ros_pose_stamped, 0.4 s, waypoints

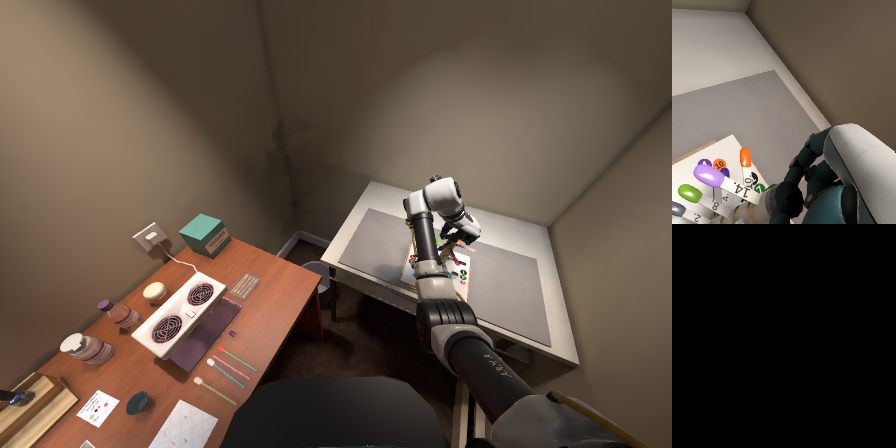R 533 -389 968, 1 0 -100, -4 -100 0, 11, tips 17 29 106, 18 65 108, 7 45 63, -10 42 56, -22 42 51. Base. Camera 77 -4 1516, 70 -1 -72, -2 -100 0
pose: {position: {x: 0.5331, y: -0.3887, z: 0.9678}, orientation: {x: 1.000, y: -0.021, z: 0.005, w: 0.001}}
gripper: {position: 0.0109}
thumb: {thumb_x: 0.0173, thumb_y: 0.0287, thumb_z: 0.1063}
index: {index_x: 0.0179, index_y: 0.0646, index_z: 0.1076}
middle: {middle_x: 0.0066, middle_y: 0.0447, middle_z: 0.0630}
ring: {ring_x: -0.0100, ring_y: 0.0419, ring_z: 0.0563}
little: {little_x: -0.0217, little_y: 0.0416, little_z: 0.0510}
base: {forward: 0.0000, left: 0.0000, turn_left: 0.000}

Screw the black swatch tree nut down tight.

pose: {position: {x: 0.5325, y: -0.3885, z: 0.9686}, orientation: {x: 0.990, y: -0.138, z: 0.000, w: 0.000}}
gripper: {position: 0.0000}
thumb: {thumb_x: 0.0175, thumb_y: 0.0332, thumb_z: 0.1040}
index: {index_x: 0.0188, index_y: 0.0589, index_z: 0.1052}
middle: {middle_x: 0.0066, middle_y: 0.0447, middle_z: 0.0629}
ring: {ring_x: -0.0105, ring_y: 0.0415, ring_z: 0.0568}
little: {little_x: -0.0210, little_y: 0.0408, little_z: 0.0516}
